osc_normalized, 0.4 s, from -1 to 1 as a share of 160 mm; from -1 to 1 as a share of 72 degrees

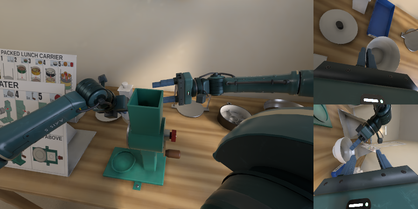R 430 -293 192, 55 82 -13, 3 14 99, 60. L 522 -186 96, 37 -46 -81, -63 -76 15, 5. Base. Head -36 39. Camera 99 -50 471, 63 -46 -63, -59 -81 0

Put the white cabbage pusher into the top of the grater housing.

[0.097, 0.006, 0.018, -0.185, -0.136, 0.010, -0.09, 0.001, 0.002, 0.061, 0.000, 0.000, 0.000, 1.00, 0.000, 0.000, 0.000, 0.000, 0.000]
